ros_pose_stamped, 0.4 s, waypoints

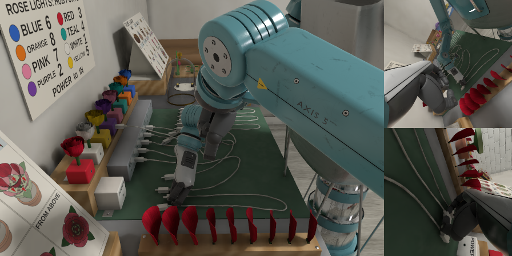R 461 58 5, 46 3 -89, -6 100 0, 2, tips 18 34 106, 19 58 108, 7 44 70. L 378 220 259, 25 0 -97, 0 100 0, 8, tips 17 -30 106, 18 -63 108, 6 -44 74. Base. Camera 388 608 512, 3 -88 -48, -100 -1 -3
right_pose: {position: {x: 0.4612, y: 0.0578, z: 0.0053}, orientation: {x: -0.027, y: 0.971, z: 0.007, w: 0.238}}
right_gripper: {position: 0.0016}
right_thumb: {thumb_x: 0.0176, thumb_y: 0.0344, thumb_z: 0.1063}
right_index: {index_x: 0.0187, index_y: 0.0579, index_z: 0.1080}
right_middle: {middle_x: 0.0066, middle_y: 0.0440, middle_z: 0.0701}
left_pose: {position: {x: 0.3776, y: 0.2201, z: 0.2592}, orientation: {x: -0.002, y: 0.992, z: 0.000, w: 0.125}}
left_gripper: {position: 0.0082}
left_thumb: {thumb_x: 0.0174, thumb_y: -0.0301, thumb_z: 0.1062}
left_index: {index_x: 0.0181, index_y: -0.0630, index_z: 0.1077}
left_middle: {middle_x: 0.0063, middle_y: -0.0436, middle_z: 0.0743}
base: {forward: 0.0000, left: 0.0000, turn_left: 0.000}

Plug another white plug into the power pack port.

right_pose: {position: {x: 0.5109, y: 0.0446, z: 0.0427}, orientation: {x: -0.011, y: 0.972, z: -0.028, w: 0.234}}
right_gripper: {position: 0.0000}
right_thumb: {thumb_x: 0.0206, thumb_y: 0.0554, thumb_z: 0.0933}
right_index: {index_x: 0.0225, index_y: 0.0385, index_z: 0.0943}
right_middle: {middle_x: 0.0066, middle_y: 0.0440, middle_z: 0.0656}
left_pose: {position: {x: 0.3776, y: 0.2201, z: 0.2593}, orientation: {x: -0.002, y: 0.992, z: 0.000, w: 0.125}}
left_gripper: {position: 0.0087}
left_thumb: {thumb_x: 0.0179, thumb_y: -0.0293, thumb_z: 0.1066}
left_index: {index_x: 0.0175, index_y: -0.0635, index_z: 0.1078}
left_middle: {middle_x: 0.0063, middle_y: -0.0432, middle_z: 0.0743}
